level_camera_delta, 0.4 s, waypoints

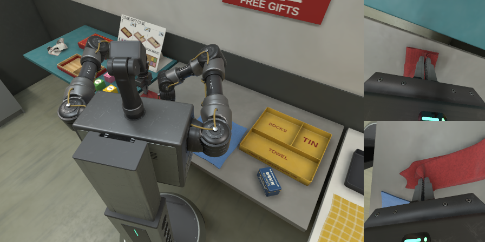R -97 953 858, 1 100 0, -6 0 100, 4. L -263 955 1124, 0 100 0, 52 0 85, 4. Base. Camera 979, -3 74 67, 100 4 0

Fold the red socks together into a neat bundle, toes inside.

R496514486501500500532 L488512487500500500532 B500500500
